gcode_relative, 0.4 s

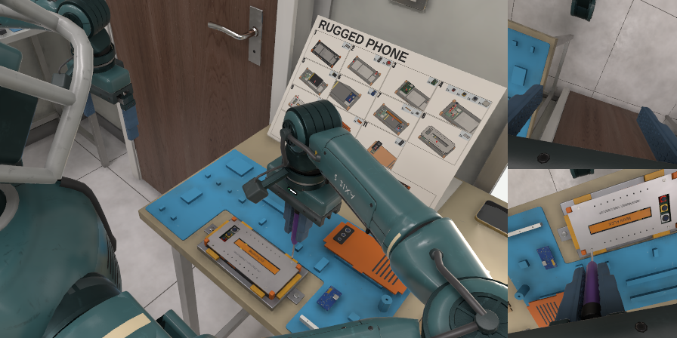R 394 -163 957, 0 0 -100, 5 100 0, 14. L 318 239 1004, 1 2 -100, -15 99 2, 110. Base. Camera 15 -400 1495, 55 49 -68, 68 -73 3

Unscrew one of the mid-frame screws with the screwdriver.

T1 G91 G1 X-0.1 Y-0.2 Z-1.3 A0.3 B0.3 C-41.5 S0.0
